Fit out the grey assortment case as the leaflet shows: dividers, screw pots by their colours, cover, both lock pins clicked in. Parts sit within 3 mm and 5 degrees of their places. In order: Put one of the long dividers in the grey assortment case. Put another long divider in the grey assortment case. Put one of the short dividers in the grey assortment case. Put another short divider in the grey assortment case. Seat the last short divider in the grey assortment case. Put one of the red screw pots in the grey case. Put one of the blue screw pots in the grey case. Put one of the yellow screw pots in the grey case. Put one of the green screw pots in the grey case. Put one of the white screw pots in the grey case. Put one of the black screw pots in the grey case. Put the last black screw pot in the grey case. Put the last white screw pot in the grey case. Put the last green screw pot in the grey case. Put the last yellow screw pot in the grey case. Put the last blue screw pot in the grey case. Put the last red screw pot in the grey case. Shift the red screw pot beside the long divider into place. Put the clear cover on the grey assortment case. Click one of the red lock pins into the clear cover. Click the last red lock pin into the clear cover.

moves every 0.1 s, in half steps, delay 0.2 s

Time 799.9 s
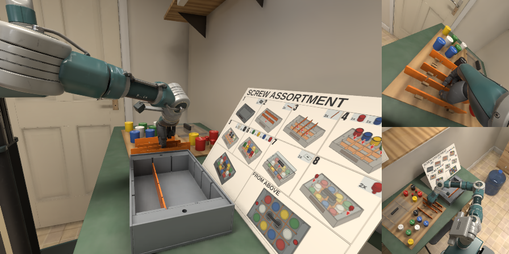C514 R475559413499600507466493594000t515536625i516558626m506543574r490540566l479539559e433493330

Rt500505500i501495500
Rt500502500
Rt501505498i501495498m500500499r500500499
Rt501508496i501491496m500500497r500500497l500500497
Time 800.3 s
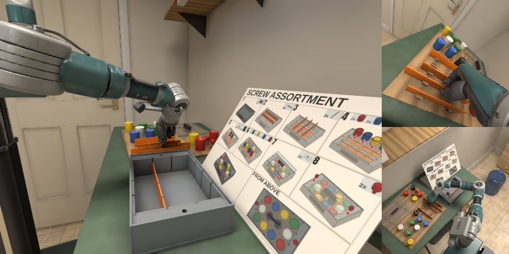C514 R475559413499600507466493594000t515540625i516555626m506543574r490540566l479539559e433493330

R498496501
R498472501t501510497i501491497m500500497r500500497
R500444500500502500500m500500497r500500497l501501498
R501422493499508498500m500500497l501501498
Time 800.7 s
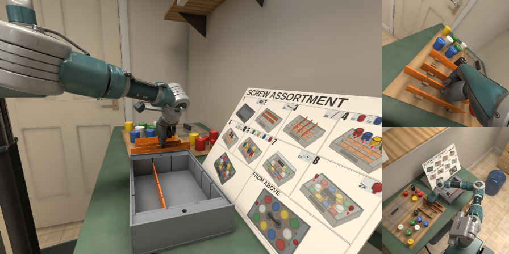C514 R476557413499600507466493594000t515540624i516553625m506543571r490540563l479539556e433493330

R503418483499514498500m500500497r500500497l501501498
R505436470500524500500t501509497m500500497r500500497l500500498
R509464460500534500500
R512484453500538500500i502490497m500500497r500501497l500500498
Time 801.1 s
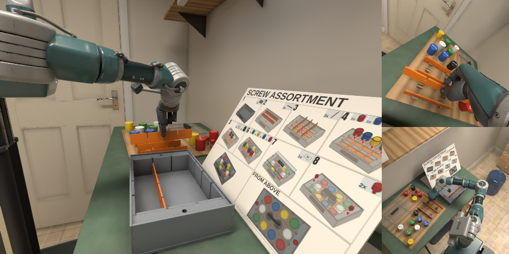C514 R477542410500600507475493597000t515541624i516554626m506543567r490540560l479540554e429488326

R514492452500540500500
R512496453500540500500
R512498453499538498500m500501498r500501499l500501499
R510498454499538498500
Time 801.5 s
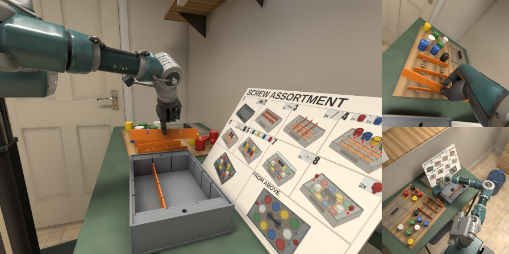C514 R480540399502600507503493600000t515541624i517553626m506543565r490541557l479540552e420484318

R512500453499538498500
R512500453499540498500m500501499r499501499l500501499
R511500452499540498500
R511498452499538498500
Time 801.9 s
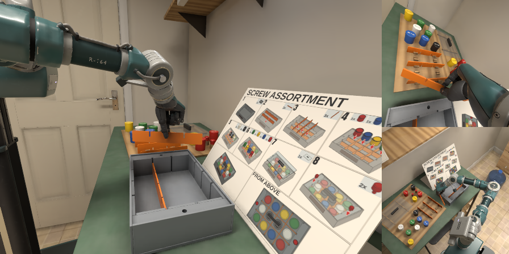C514 R483540389504600506530493595000t515541624i517553626m506545563r490542557l478541551e412481314

R512498453499538498500
R513498455499540498500e470492486
R512498453499540498500e468496485
R512498453499538498500
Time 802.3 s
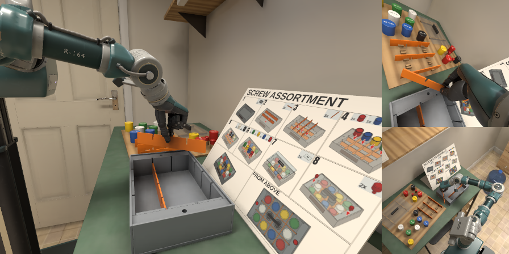C514 R486540379506600505555493583000t515541624i517553626m506545562r490543556l478542551e405478310

R512498453499538498500
R514500452499540498500
R514498452499540498500
R512498453497540499500
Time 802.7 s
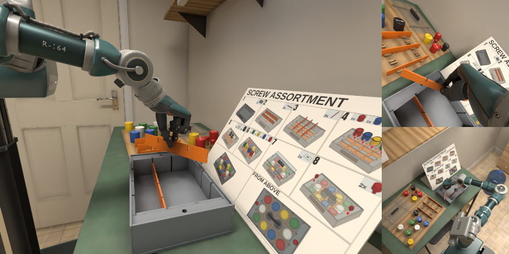C514 R490540369508600503576492565000t515541624i517553626m506545562r490543556l478542551e400477308

R512500453497540499500
R512502453499538498500
R512504453499538498500
R510508461497532499500
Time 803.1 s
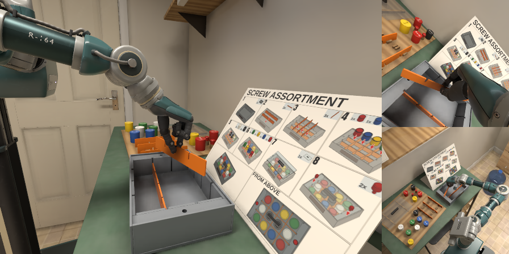C514 R493540359509600500591492541000t515541624i517553626m506545562r490543556l478542551e397475308

R507512474497524499500
R503508487
R499502498499504498500
R498498501
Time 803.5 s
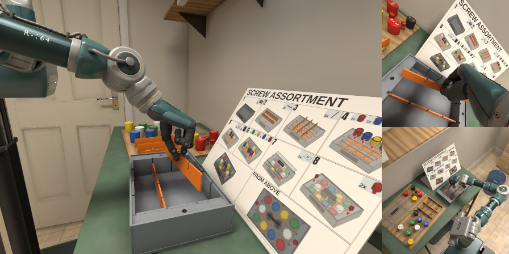C514 R495542353509600498596492525000t515541624i517553626m506545562r490543556l478542551e397475308

hold
Rt502509497
R496500502501506497500
R498502501502510495500
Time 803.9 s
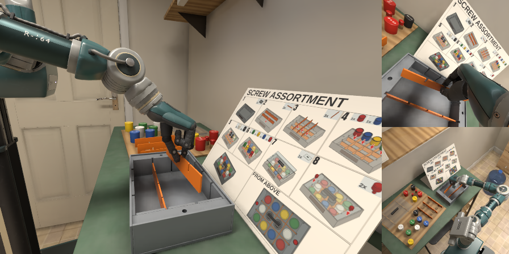C514 R495542352509600498597492525000t515541624i517553626m506545562r490543556l478542551e397475308

R498502501501512493500
R498502501500512491500
R496504502501508493500
R496506502501504497500
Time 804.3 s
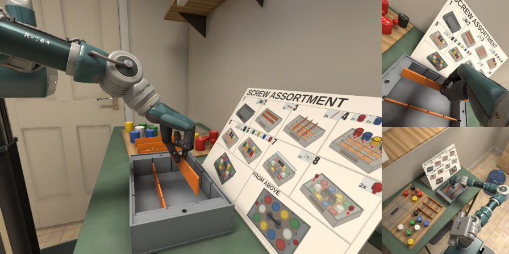C514 R496543352513599498598487517000t515541624i517553626m506545562r490543556l478542551e396475307

R498504501
R499504503
R499506503
R497506504
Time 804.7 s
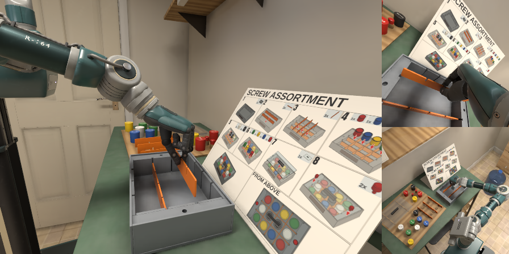C514 R496544352514599498598486515000t515541624i517553626m506545562r490543556l478542551e396475307

R499506503500502500500
R499504503
R497504504
R496506505
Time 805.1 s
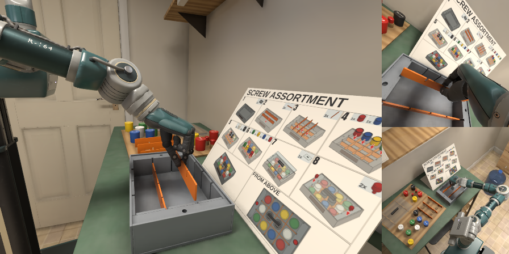C514 R496546353514599498598486515000t515541624i517553626m506545562r490543556l478542551e397475308

R496506505500498500500
R497504504502498499500
R498504501503498501500
R499504498
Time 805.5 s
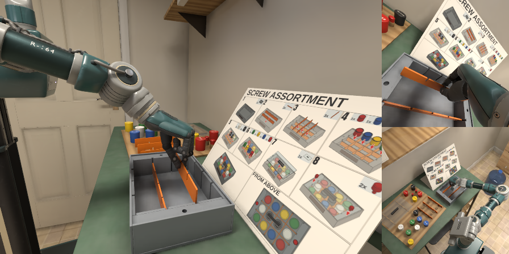C514 R496547353514599499598486515000t515541624i517553626m506545562r490543556l478542551e398475308

R499508498503500501500
R498510496504500500500
hold
R497502499
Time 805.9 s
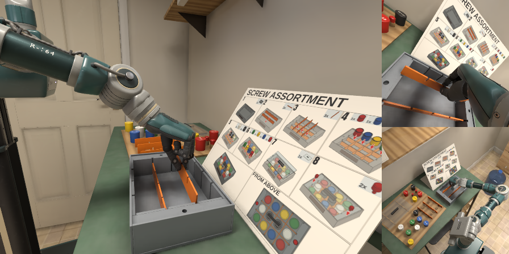C514 R496549353513599501598487516000t515541624i517553626m506545562r490543556l478542551e398475308

hold
hold
R497486504
R497474504
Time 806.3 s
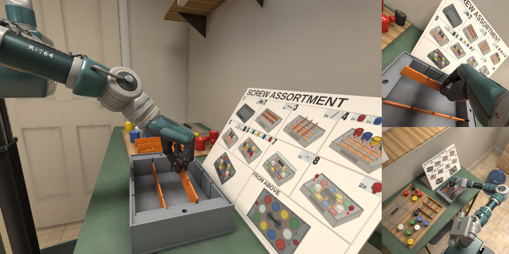C514 R496549353513599502598486515000t515541624i517553626m506545562r490543556l478542551e398475308

R496466502
R496468502
R498480501
hold
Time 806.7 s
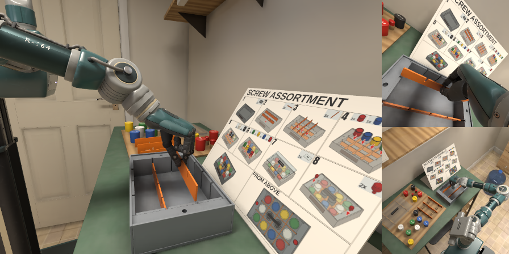C514 R496544353514599502598486515000t515541624i517553626m506545562r490543556l478542551e396474307

R498498501t502508497i501490496
hold
hold
R494500501495500496500
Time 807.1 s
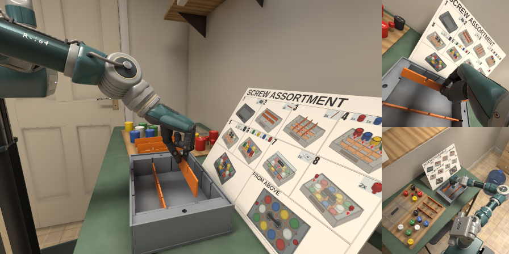C514 R496543353513599502598486515000t515540624i517553626m506545562r490543556l478542551e396474307

R492500502490500494500
R492502502493500495500
R496504502
R498506501499500498500
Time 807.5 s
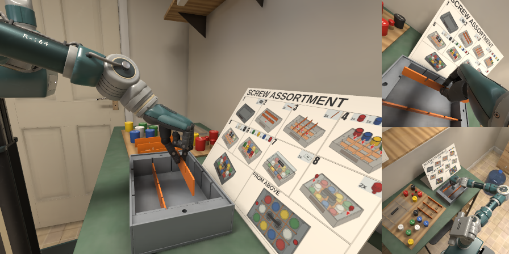C514 R495543353516599498597484516000t515540624i516553625m506545562r490543556l478542551e396474307

R499506503
R499504503
R499504503
R498506501500502500500
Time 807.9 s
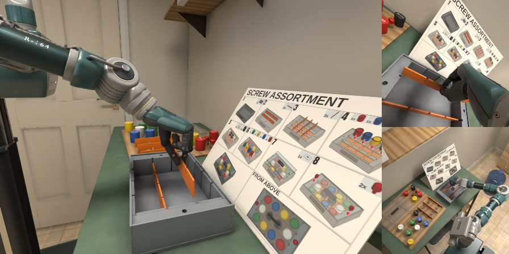C514 R496545353517599497597484516000t515540624i516553625m506545562r490543556l478542551e396474307

R499506503
R497506504
R495506507
R496506505
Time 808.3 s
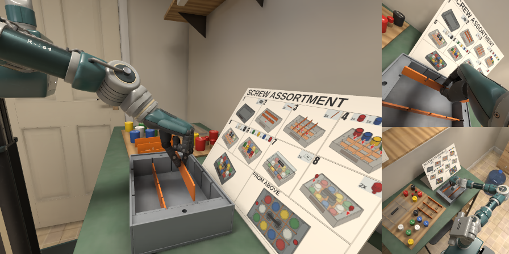C514 R496546353517599497597484515000t515540624i516553625m506545562r490543556l478542551e397475308

R497506504503498501500
R500504500
R500504500502498499500
R497508499503498501500
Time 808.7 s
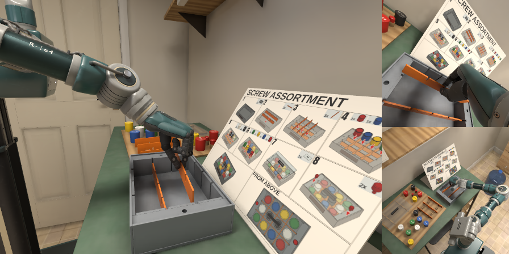C514 R496547353516599499597484516000t516540624i516553625m506545562r490543556l478542551e397475308

R498510496505500502500
R498508496
hold
hold
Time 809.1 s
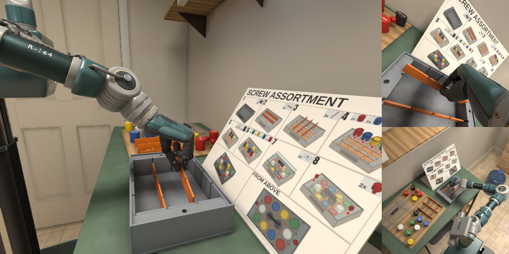C514 R496549353516599501597484516000t516540624i517552625m506545562r490543556l478542551e397475308

hold
R497488499
R498474501
R498466501
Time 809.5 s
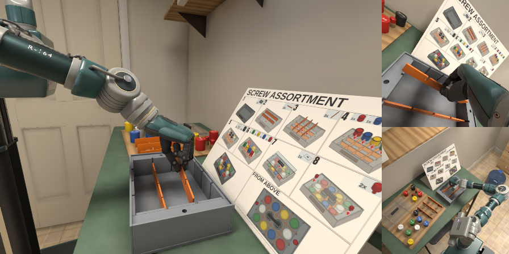C514 R496549353516599501597484516000t516540624i517552625m506545562r490543556l478542551e397475308

R498468501
R496478502
hold
hold
